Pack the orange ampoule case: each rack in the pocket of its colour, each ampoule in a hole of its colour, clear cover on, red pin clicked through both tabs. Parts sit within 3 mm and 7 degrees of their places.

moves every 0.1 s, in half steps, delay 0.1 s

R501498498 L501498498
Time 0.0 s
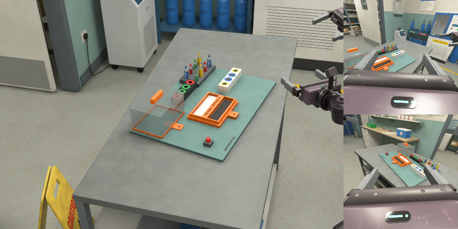C535 R636709670411515458455481587110e762731672 L590695567466507594594503534110e652749478

R501494498 L501494498
R503480500e499482502 L501480498e500482500
R503464500e500462500 L502464497e502464501
R502452497e499454502 L504452498e498454499
R502446497e497454505 L504446498e491452496
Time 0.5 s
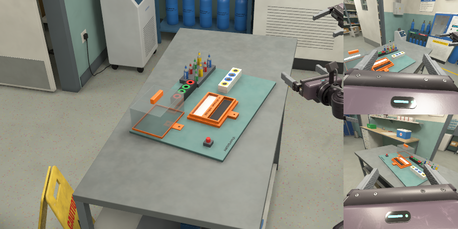C535 R636702670411515458455481587110e761724672 L590688567466507594594503534110e651742477

R501450498e497456505 L501450498e492454497
R501458498e499458502 L501458498e500458500
R503466500e502458497 L501466498e508462503
R503478500e503468495 L501478498e512474504
hold
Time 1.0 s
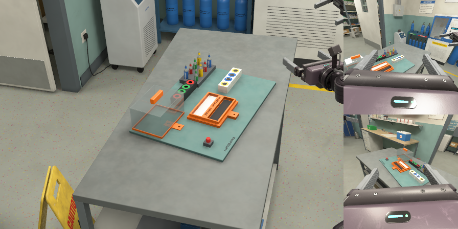C535 R636692670411515458455481587110e762713672 L590677567466507594594503534110e652731478

hold
hold
hold
L504498498
B503501503
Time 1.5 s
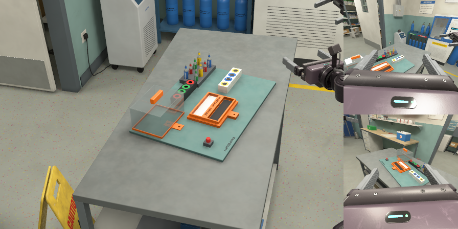C535 R636692670411515458455481587110e762713672 L590678567466507594594503534110e652731478

B511506510
B522512521
B532518532
B541524542
B547528547
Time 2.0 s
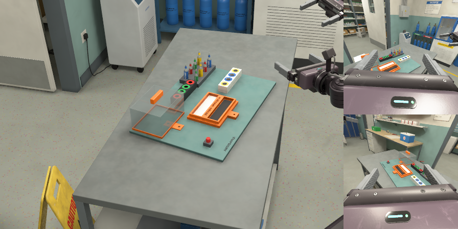C535 R612692662415514449447481583110e736713676 L576677555457507590590503543110e645731472

B551529550
B551529551
B548528549
B543526544
B536521537
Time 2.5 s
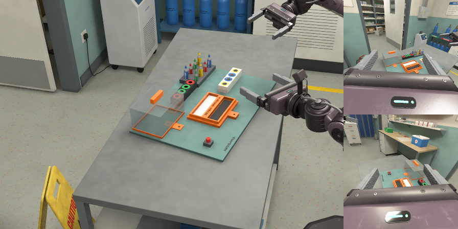C535 R563692638426515435433481572110e684713675 L548678526441507581581502559110e633731458

B528516528
B517509518
hold
hold
hold
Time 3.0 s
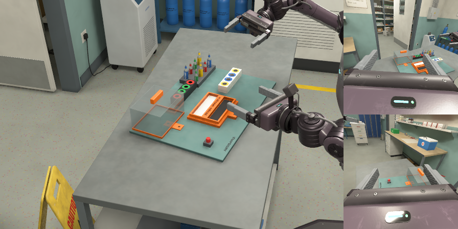C535 R551692629430515430429481568110e669714672 L542677516437507577577503563110e630731453

hold
hold
hold
hold
hold
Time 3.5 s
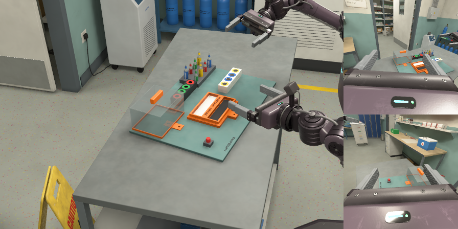C535 R550692629430515430429481568110e669713673 L542678516437507577577502563110e630731453

hold
hold
hold
hold
R500500497
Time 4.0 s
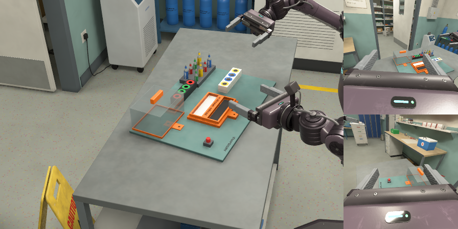C535 R551692629430515430429481568110e669713673 L542678517437507577577503563110e630731453

R499500494498498499500
R496502492496496499500e487506501
R494504491496494499500e481510499
R492506487496494499500e480508501
R491506484494494498500e477508501
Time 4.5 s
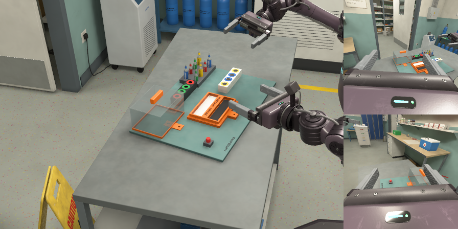C535 R549693627433513427426484565110e665715673 L542677517437507577577503563110e630731453

R491506482495492497500e473508503
R489508478493490495500e468506504
R486512475493488495500e463506504
R483514471493488495500e462506503
R484514467493486495500e459506503
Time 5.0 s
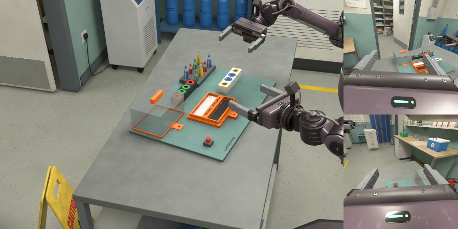C535 R544696621441511420419491559110e657717674 L542677517437507577577503563110e630731453

R486514464493484495500e456504504
R485516463496484495500e452502503
R484518460497484493500e450498502
R485520455499482492500e447494502
R486522454500482493500
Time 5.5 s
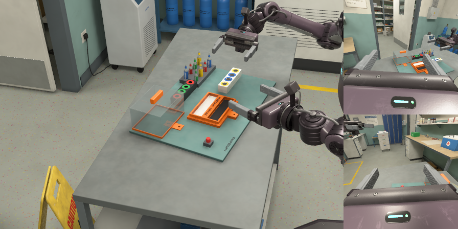C535 R539701610455511411411498545110e644717674 L542677517437507577577503563110e630731453

R488524455501482491500
R489526456504482491500
R490528459507482490500e443476504
R492530463508482489500e444470507
R492534470511482488500e443468504
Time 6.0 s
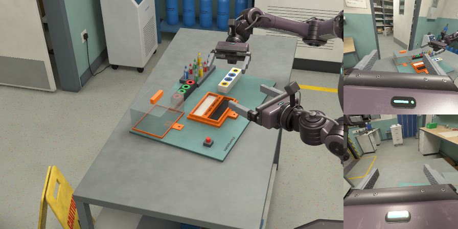C535 R535709599473518406404506529110e629712675 L542678516437507577577503563110e630731453

R491536474512484489500e446466501
R491538482515486489500e448462501
R494540491518488488500e451458500
R493540503520490489500e456454501
R491538513520492489500e460450501
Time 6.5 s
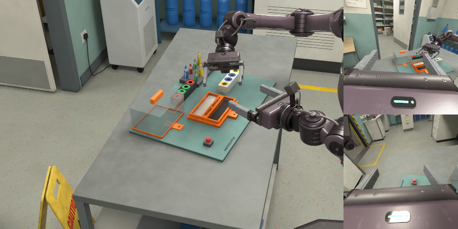C535 R532720595488534407402513517110e616701676 L542677516437507577577503563110e630731453

R490538525522494489500e463448501
R489536536524496490500e464446499
R489534548526498491500e470446498
R488530560525500493500e474446499
R486528573525502496500e482446497
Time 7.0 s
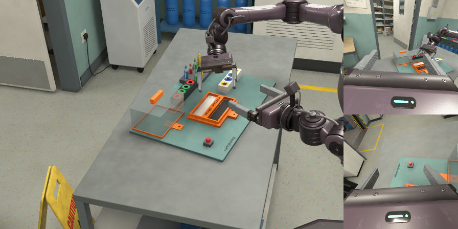C535 R528730606495554416403518518110e608687676 L542678516437507577577503563110e630731453

R488524584527504497500e487446498
R492518592526506498500e491448503
R495512599526506498500e494452498
R494506603524508500500e497452500
R497500605524508500500e498454499
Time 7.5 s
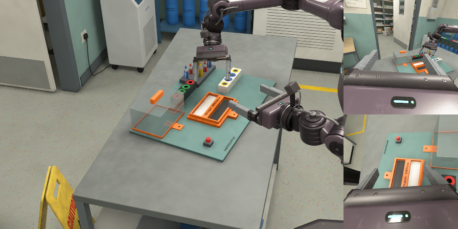C535 R525735632492572431405515527110e607673677 L542678517437507577577503563110e630731453

R503494604522508500500e501460498
R505490601520508502500e504464501
R509486599520510502500e507466500
R513482594519510501500e507468500
R514480588516508501500e505466496
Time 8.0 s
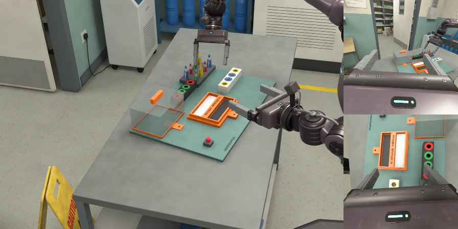C535 R527732660486584447408508538110e610663678 L542677517437507577577503563110e631731454

R514478581514508500500e505468496
R516478572514508500500
R517480563512508501500
R517480556509508501500
R516482547509506501500e502482497
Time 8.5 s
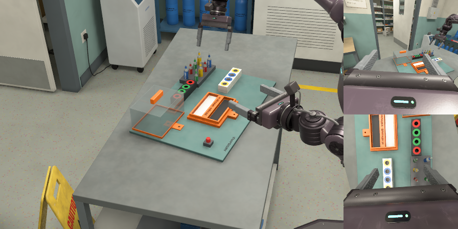C535 R531726680481589458411503545110e613657678 L542677517437507577577503563110e630731453

R513484538507504500500e501482496
R511486527504504501500e498488496
R509490518504502501500
R508496510
hold
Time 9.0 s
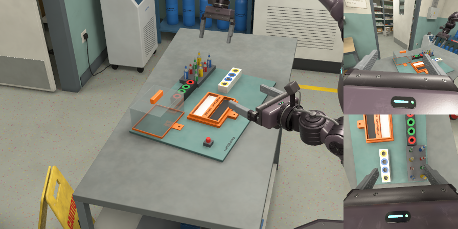C535 R533724688480591463412500547110e614654678 L542678517437507577577503563110e630731453

R503498500
hold
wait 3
R503496495
hold
R505496496500502500500
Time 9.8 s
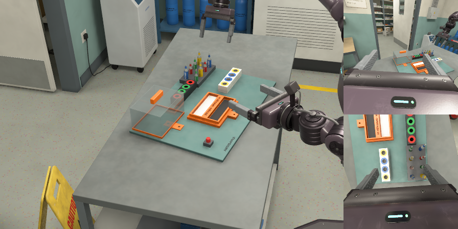C535 R533723688480591463412500547110e614654678 L542677517437507577577503563110e630731453

R504498498
hold
hold
R510510490500500500492
R519526479500500500475
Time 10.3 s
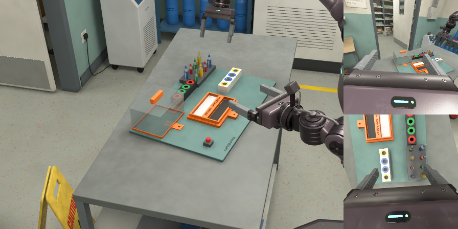C535 R534724687480591463412500548110e616654679 L542678517437507577577503563110e630731453

R533542470
R543556462503500500460
R548566455503500500460
R545570456502498501466
R537576465
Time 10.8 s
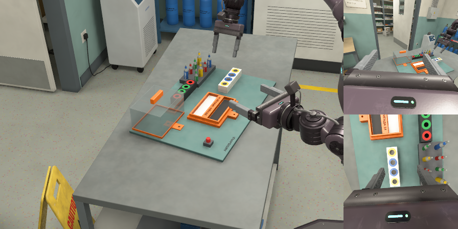C535 R544741677480591464412500548064e631664686 L542677517437507577577503563110e630731453

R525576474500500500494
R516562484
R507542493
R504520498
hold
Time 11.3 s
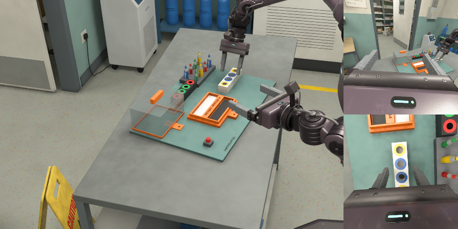C535 R548755673480591464412500548058e633668687 L542677517437507577577503563110e630731453

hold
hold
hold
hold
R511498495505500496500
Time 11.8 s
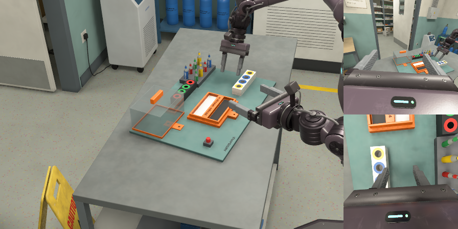C535 R548755673480591464412500548058e633668687 L542677517437507577577503563110e630731453

R520498492511502495500
R531500487516502491500
R543500484520502489500
R547500482522502489500
R546500483521502488500
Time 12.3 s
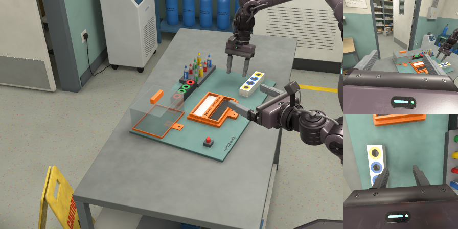C535 R557756670488597479413500549058e637668687 L542677517437507577577503563110e630731453

R535500488517502490500
R523498492512500494500
R513498495507500497500
hold
hold
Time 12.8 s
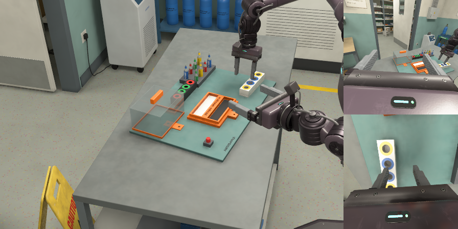C535 R562756668493599489413499550058e638668688 L542677517437507577577503563110e630731453

hold
hold
hold
R501500498
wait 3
R500498500500512500500
R496498502499524502500
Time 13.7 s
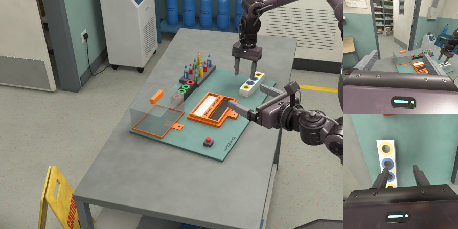C535 R562756668493599489414499551058e637668688 L542677517437507577577503563110e630731453

R493498503499538504500
R492498504499552504500
R492498504499558504500
R491498506498560506500
R492498504500560507500
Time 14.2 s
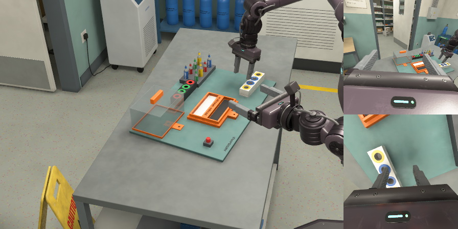C535 R560756670485599493444498583058e641670688 L542677517437507577577503563110e630731453

R494498505501560506500
R495498504501560506500
R495498504500560507500
R498498503500560507500
R499498504501562506500
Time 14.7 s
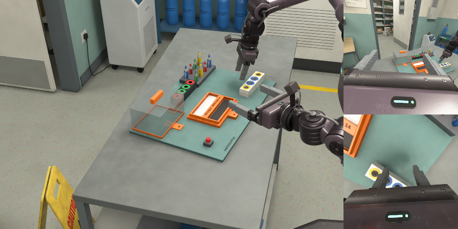C535 R558756671478597504498496600058e642671688 L542678517437507577577503563110e630731453

R500498503501562506500
R502498501501560506500e476488496
R503498502502560504500
R503496502502560504500
R506498499502560504500
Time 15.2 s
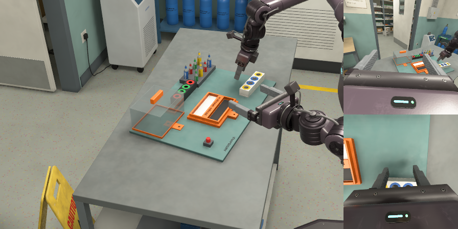C535 R557756672480596518553496584058e636669687 L542678517437507577577503563110e630731453

R509498497502562504500
R514498498504562505500
R515498496505560503500
R517498493503560502500e451486486
R520498492503562502500e453484484
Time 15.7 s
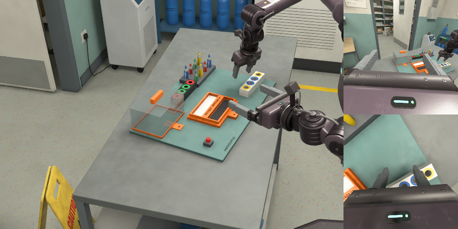C535 R560756671490595530591497542058e626667685 L542677517437507577577503563110e630731453

R524498490506562502500e452478481
R525498488506560502500e451464476
R524496487504560501500e452462474
R526496487504562501500e455468474
R526498487506560502500e459474474
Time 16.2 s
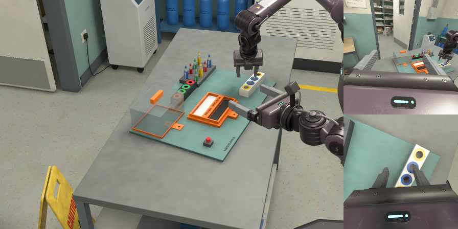C535 R566755668508593535599497485058e614658680 L542677516437507577577503563110e630731453

R524498487506556502500e469480478
R518498491504544501500e475482480
R513500492502530501500e483488486
R508500496500516500500e492498494
hold
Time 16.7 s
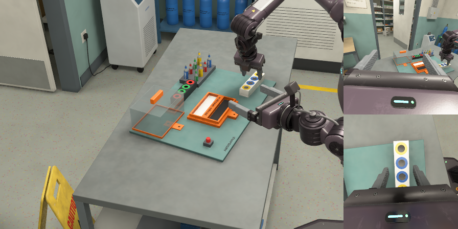C535 R571755666521592533584500446058e610655676 L542678516437507577577503563110e630731453

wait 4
R502498501
hold
hold
hold
R503512500
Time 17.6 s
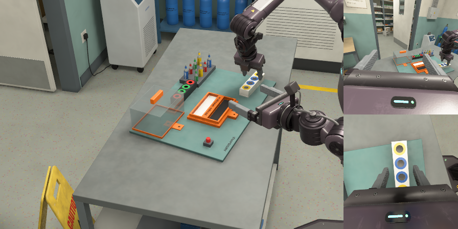C535 R571755666521592532584499446058e610655676 L542678516437507577577503563110e630731453

R504524501502500501500
R504528501
R501524498
R501514498
R501504498
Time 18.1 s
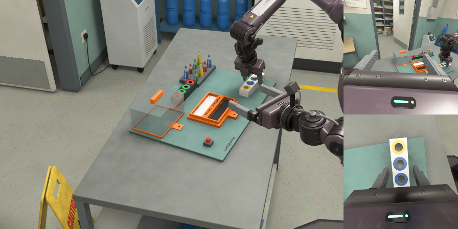C535 R571762666521592533584500446058e608657675 L542678517437507577577503563110e630731453

R503500500
R503498500499500502477
hold
hold
hold
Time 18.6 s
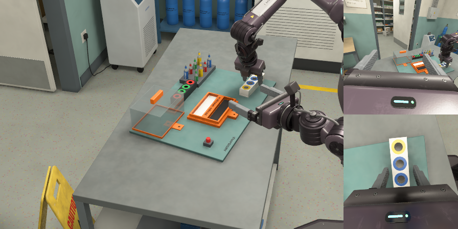C535 R571762666521592533584500446048e608657676 L542677517437507577577503563110e630731453

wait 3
R503500500500500500494
hold
hold
R498484499500494500500
R493470495500486500500
R481472489499466502500
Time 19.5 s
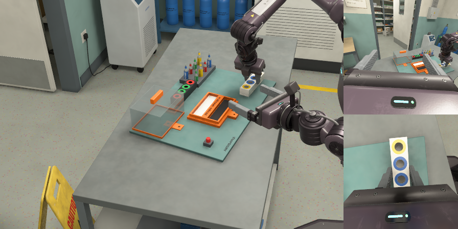C535 R570759666519592533587500450040e609656676 L542678517437507577577503563110e630731453

R470482484499448502500e492482490
R463488479500440503500
R460490477500438503500
R460492477499436502500
R462490478499436502500
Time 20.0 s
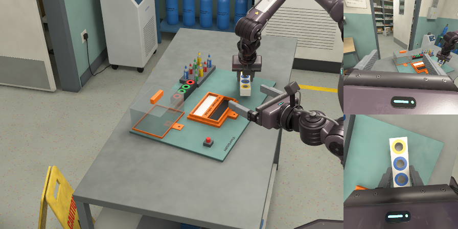C535 R560756660498593537600501504040e609653675 L542678516437507577577503563110e630731453

R464490478498438503500
R464490475498436503500e522516518
R464490475499436502500e524528522
R464492475499436502500e526536523
R462492474499436502500e528538522
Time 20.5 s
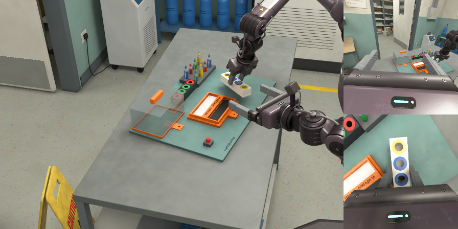C535 R549754654476593528580503560040e615658680 L542677516437507577577503563110e630731453

R465490473499436502500e526534518
R465490473499438502500e522518513
R466490472499438502500e513506506
R469490471497436500500e509502504
R469490471497436500500e505510503
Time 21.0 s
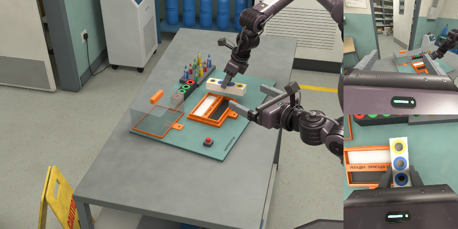C535 R539752646464593507532505595040e620662683 L542677516437507577577503563110e630731453

R468490473498436499500e497508500
R471492472498436499500
R469488471498436499500
R472490471498436499500
R473490472498436499500
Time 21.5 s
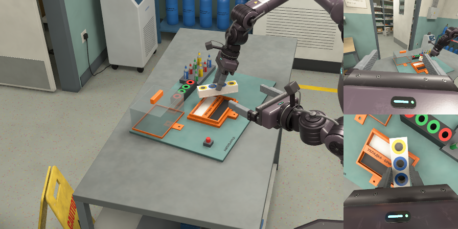C535 R530749638468593484472507596040e616662681 L542678517437507577577503563110e630731453

R472490473498436499500
R472490473497436500500
R475492473497438500500e446480462
R476496476498440499500e439482455
R476502478500442500500e438490452
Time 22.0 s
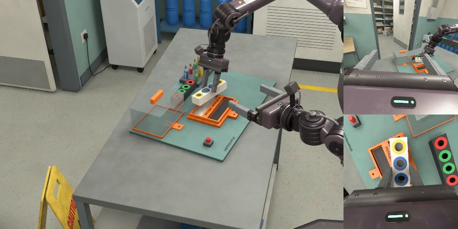C535 R522748631484593467423509563040e603659673 L542677517437507577577503563110e630731453

R487522484500462500500e453504462
R497536493500484500500
R503526500
hold
hold
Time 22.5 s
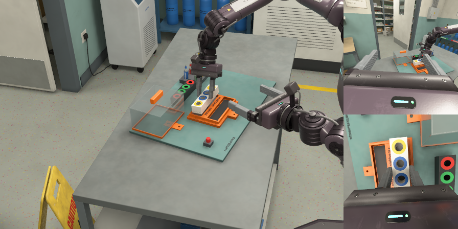C535 R520754629491593465413509548040e597660668 L542677517437507577577503563110e630731453

hold
R501500498
R500502500500498500500
R502504501
R502504501
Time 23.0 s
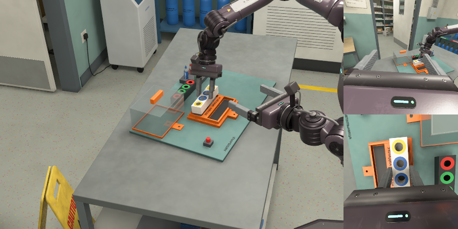C535 R520754629491593465412510547040e596660668 L542678516437507577577503563110e630731453

R498502499
R497502498
R498506499501500506500
R503510500502500511500
R507512500502500514500
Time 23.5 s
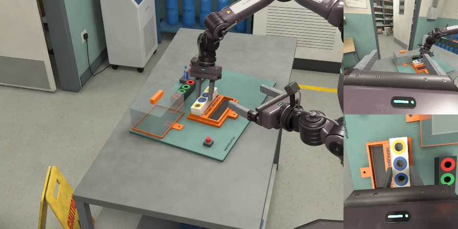C535 R519757629487593466412506548040e597662669 L542678516437507577577503563110e630731453

R507514500501500513500
R506510502500500507500
R504502501
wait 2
R503500500500500500510
hold
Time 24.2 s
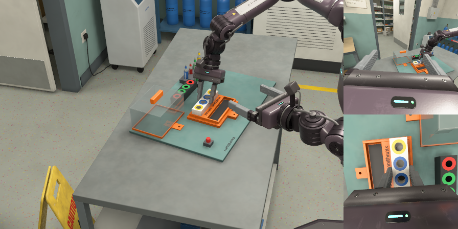C535 R520759629482592466412500548040e600663671 L542678516437507577577503563110e630731453

hold
hold
hold
hold
R503488500
R503472500
